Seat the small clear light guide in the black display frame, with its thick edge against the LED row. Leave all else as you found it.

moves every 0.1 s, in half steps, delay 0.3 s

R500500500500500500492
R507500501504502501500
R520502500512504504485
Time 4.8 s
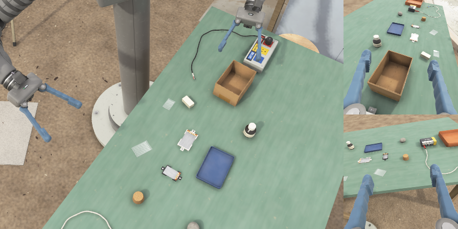C559 R436739382578542453450496414124e354741485 L575749463473541413405505532124e617678586

R540502501523508510500
R556504503530512513477
R571506507536518515500
R577508512539522515493
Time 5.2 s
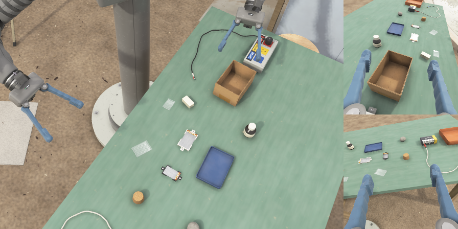C559 R438740382577544453449498414123e354740484 L575749463473541413405505532124e617678586

R582510515539524515500
R583510521540526513492e516442384
R582512525539528512500e534454384
R582514528537530511492e552474386
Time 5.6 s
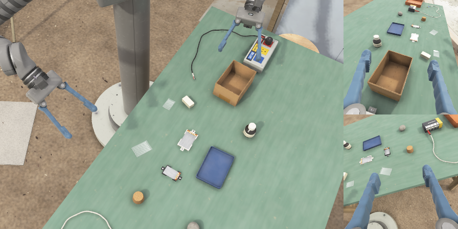C559 R450741383568560457440511421094e351732470 L575749463473541413405505532124e617678586

R583516534535532510500e573494392
R586520539535534510493e592514397
R586520546534536508500e606524405
R586522549531536509492e613522410
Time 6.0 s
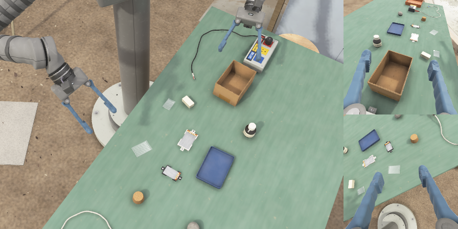C559 R464743388556573462427522435078e356724451 L575749463473541413405505532124e617678586

R585524553528536509500e609506415
R583526556528538509493e608488416
R580528560528540509500e605472420
R578532563527540508500e603458423
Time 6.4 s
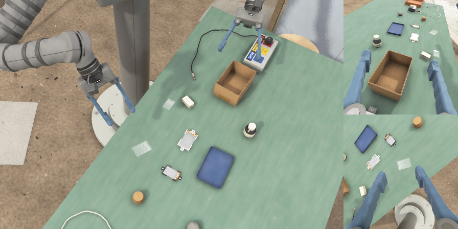C559 R478747395545583466414528457063e372727435 L575749463473541413405505532124e617678586

R574536565525542510500e603448428
R568538565523542510500e607446436
R565542566521542512500e613454446
R563544566520542513500e617464459
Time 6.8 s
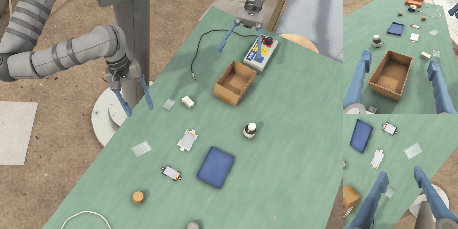C559 R491752405533590471406529482056e390724421 L575749463473541413405505532124e617678586

R558548565519542515500e619476471
R554552564516544515500e620486482
R548556562515544517500e616492491
R543560559514542518500e608492498
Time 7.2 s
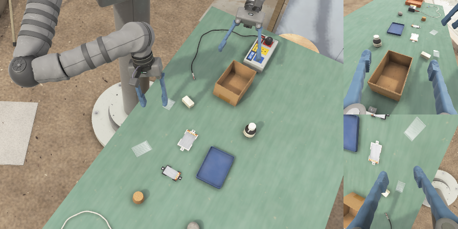C559 R502759416520595475403522509056e408716412 L575749463473541413405505532124e617678586

R533562548511538519500e594492502
R525558537509534517500e578492504
R514552524506528515500e556496506
R507542513506522512500e539498505
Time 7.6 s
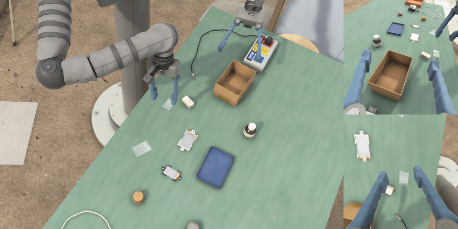C559 R510768426504598481407511535056e428713409 L575749463473541413405505532124e617678586

R502528507504514508500e523500503
hold
R500506500
R500502500
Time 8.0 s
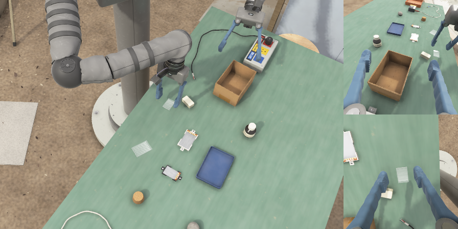C559 R513777430492598484413501550056e439712410 L575749463473541413405505532124e617678586

hold
hold
R498512499500500500481e500496500
R498526499e501494498
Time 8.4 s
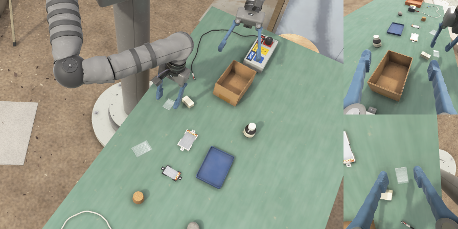C559 R513778430491598485414500551056e441712410 L575749463473541413405505532124e617678586

R498536499e501492498
R498538499e502492497
R500532500e504492498
R500526500e503494500
R500522500e503496500
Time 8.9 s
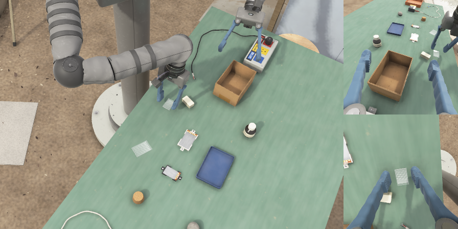C559 R513781430491598485414500551038e441712410 L575749463473541413405505532124e617678586

R500518500e503496500
R500514500
R498514499500500500490
R498514499500500500490
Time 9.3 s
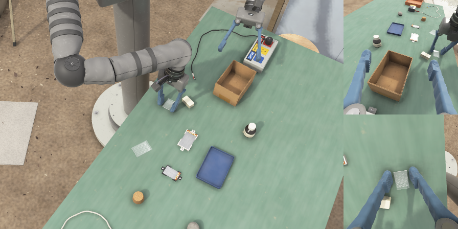C559 R513786430491598485414500551037e441711410 L575749463473541413405505532124e617678586

R498514499499500502490
hold
hold
R500514500500500500490
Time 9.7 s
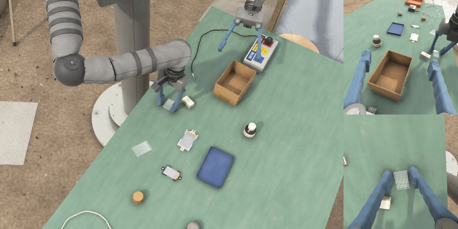C559 R513786430491599485414500551037e441709409 L575749463473541413405505532124e617678586

R500514500500500500490
hold
R500508500
R500502500e504490498
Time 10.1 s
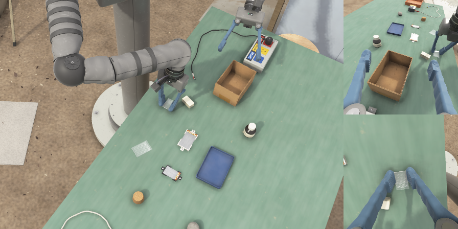C559 R512786430491598485414500551024e441709409 L575749463473541413405505532124e617678586

R500492500500500500508e506480495
R500482500e508470493
R500470500e506466492
R501462498e503468492
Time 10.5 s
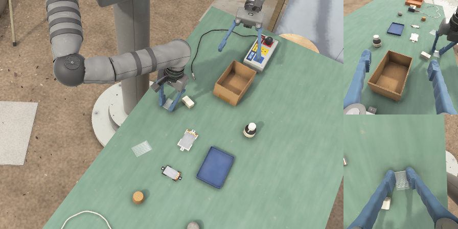C559 R513786430491598485414500551023e441709409 L575749463473541413405505532124e617678586

R500466500
hold
hold
hold
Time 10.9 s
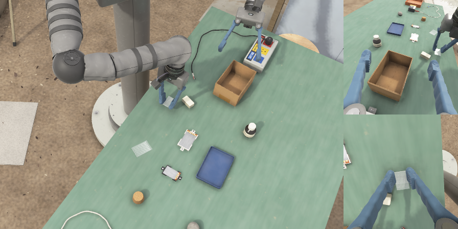C559 R513782430492598485414501551024e442704408 L575749463473541413405505532124e617678586

hold
R501496488497492498500
R503492480494484495500
R505488464490474490500
R505486454489468489500
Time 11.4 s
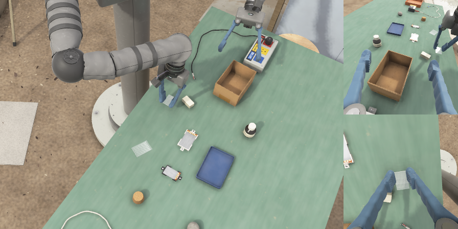C559 R513780430491598485414500551024e442702408 L575749463473541413405505532124e617678586

R507486445485462486500
R508486441484460488500
R508488438483458489500
R509490433483458489500
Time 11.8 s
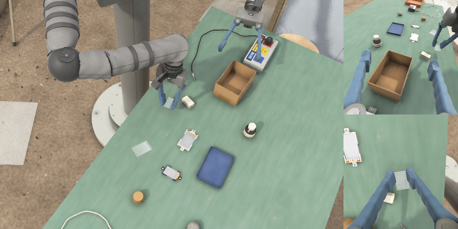C559 R513778425498598480409506540024e439700407 L575749463473541413405505532124e617678586

R509492433483456492500
R508492431484456495500
R507494429484454498500
R508494428484454501500
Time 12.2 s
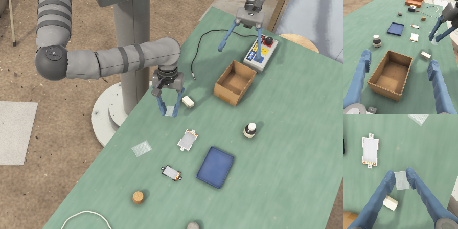C559 R515776415510596472403515517024e431697405 L575749463473541413405505532124e617678586

R508496428486454502500
R509498426486456505500
R506500426489456507500
R506500426491456511500
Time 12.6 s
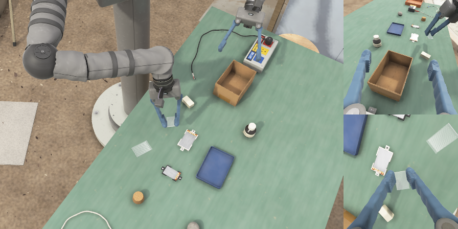C559 R516775402520592467402517486024e423695405 L575749463473541413405505532124e617678586

R506502426495456514500
R506504426496456515500
R505506428498456516500
R505508428499456517500
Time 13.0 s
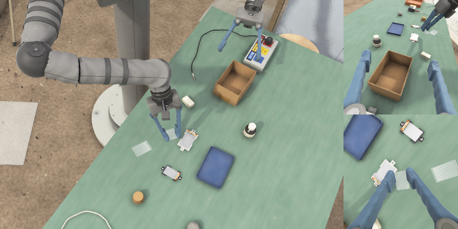C559 R517775391524591467408512464024e421693405 L575749463473541413405505532124e617678586

R505510431503458520500
R506512434504458521500
R505516438506460522500
R504518442508460522500
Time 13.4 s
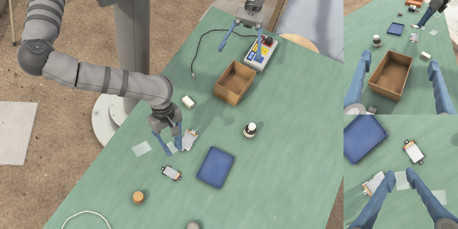C559 R518776379523593472419503441024e423691404 L575749463473541413405505532124e617678586

R504522452510464520500
R502524461509470517500
R501524476507476513500
R499522484504482511500
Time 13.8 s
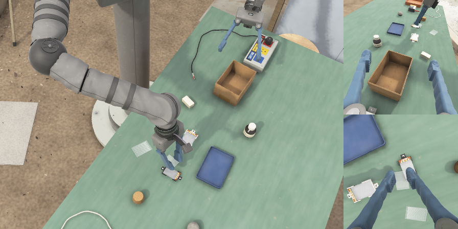C559 R519778368517597480435496424024e432690405 L575749463473541413405505532124e617678586

R501518493502488507500
R500514497
hold
R500504500
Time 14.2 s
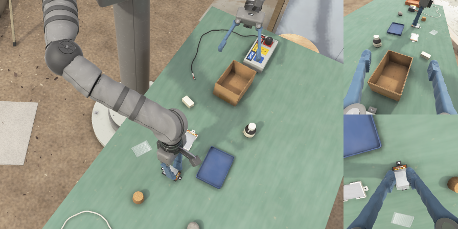C559 R519782363511599488448495415024e441692406 L575749463473541413405505532124e617678586

hold
hold
R500502500
R500504500502500501500
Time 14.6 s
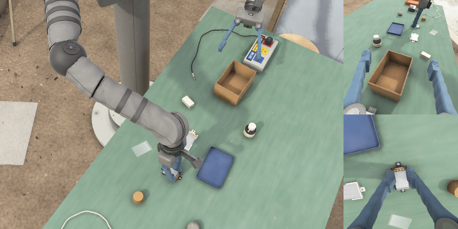C559 R519784363510599488451495413024e443693406 L575749463473541413405505532124e617678586

R500506500
R502506501
R503506502
hold
R503504500502500497500
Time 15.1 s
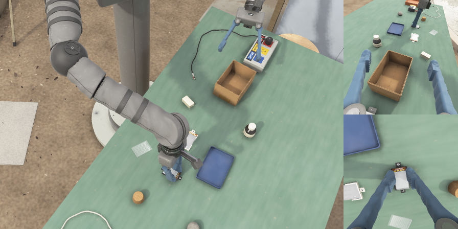C559 R519785363509599489451495413024e443694407 L575749463473541413405505532124e617678586

R502504501505500496500
R500506500506500495500
R500506500508500496500
R500506500
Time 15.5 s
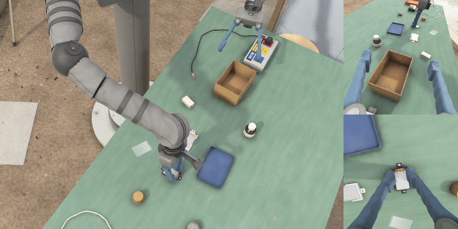C559 R520785363510599490451496413024e444694407 L575749463473541413405505532124e617678586

R500506500503500500506
hold
hold
hold
